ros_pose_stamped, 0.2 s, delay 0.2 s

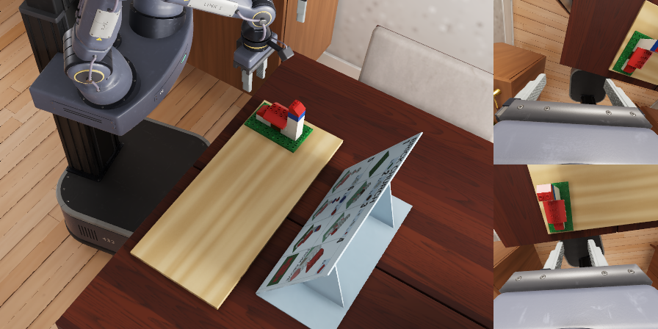R 436 -78 216, 0 0 -100, -26 -97 0, 45. L 478 204 247, 0 0 -100, 0 -100 0, 110. Base. Camera 797 -1137 1391, -20 56 -81, 93 36 3
right_pose: {position: {x: 0.4361, y: -0.0782, z: 0.2162}, orientation: {x: -0.992, y: 0.129, z: 0.001, w: 0.001}}
right_gripper: {position: 0.0449}
left_pose: {position: {x: 0.4776, y: 0.2039, z: 0.2465}, orientation: {x: 1.000, y: 0.000, z: -0.001, w: 0.000}}
left_gripper: {position: 0.1100}
base: {forward: 0.0000, left: 0.0000, turn_left: 0.000}

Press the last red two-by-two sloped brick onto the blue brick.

finished: true
